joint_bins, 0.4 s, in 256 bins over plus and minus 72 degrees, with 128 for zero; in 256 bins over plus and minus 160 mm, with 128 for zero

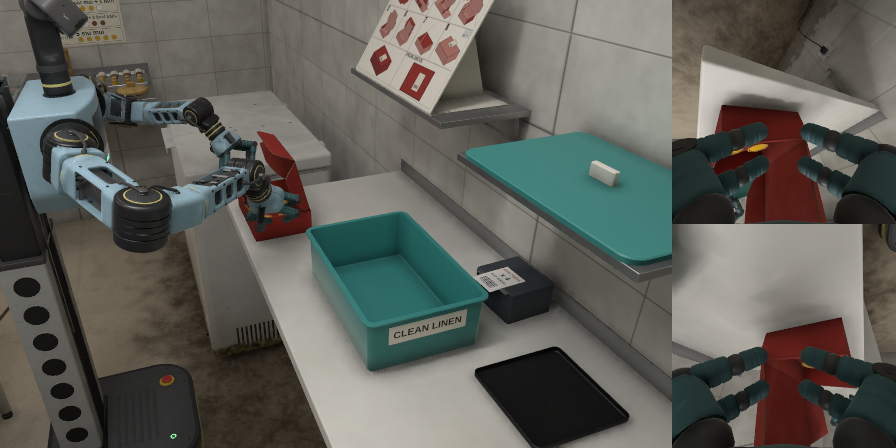R joints 75 69 -86 119 79 -45 -103, 498 -166 943, 42 47 -78, -86 49 -17, 27, tips 19 -22 109, 19 22 109, -19 22 109, -19 -22 109. L joints 27 60 -38 127 -127 62 80, 486 166 935, 53 -37 -77, 80 51 30, 27, tips 18 22 109, 19 -22 109, -19 -22 109, -19 21 109. Torso joints 697. Base. Camera 232 -1380 1602, 28 83 -48, 94 -33 -1

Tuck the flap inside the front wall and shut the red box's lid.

128 125 131 128 120 129 152 64 128 128 128 128 128 128 128 128 128 128 128 128 131 119 133 123 131 131 147 63 128 128 128 128 128 128 128 128 128 128 128 128 128 128 128 128
